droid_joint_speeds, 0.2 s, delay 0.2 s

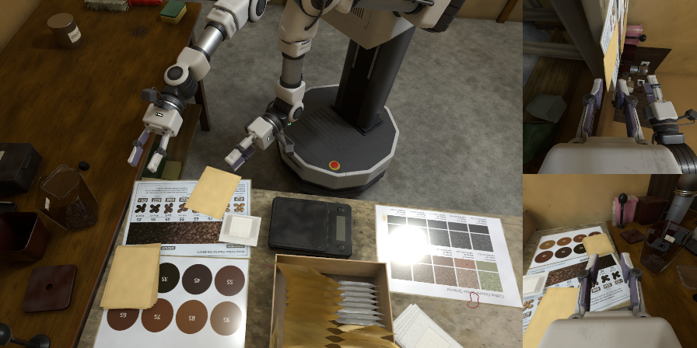R joints 92 -22 16 93 -11 85, 888 124 127, 81 53 -24, 54 -84 0, 36. L joints 114 -19 108 -155 -71 95, 689 179 14, 97 14 -20, 20 2 98, 24. Torso joints 489. Camera 964 652 787, -34 -43 -84, -79 62 0

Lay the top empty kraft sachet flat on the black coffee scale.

[0.00, 0.00, -0.01, -0.03, 0.00, 0.02, 0.62, 0.00, 0.00, 0.00, 0.00, 0.00, 0.00, 0.75, 0.000]
